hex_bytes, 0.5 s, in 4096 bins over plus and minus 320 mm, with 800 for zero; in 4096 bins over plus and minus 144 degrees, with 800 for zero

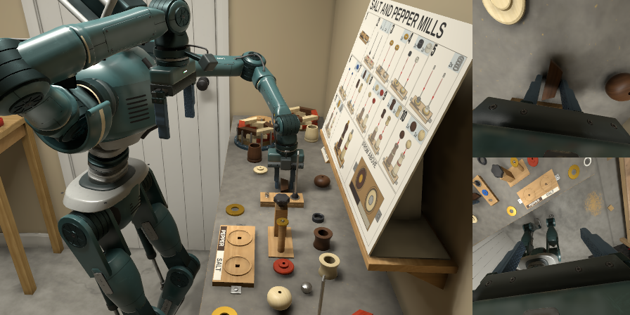R -123 295 743, 0 100 0, -31 0 -95, 110. L 153 646 1070, 0 100 0, 100 0 -9, 36. Base. Camera 662, 0 45 89, 100 0 0

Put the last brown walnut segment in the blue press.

8008008008008008000008017FF803801800807FFF800800800
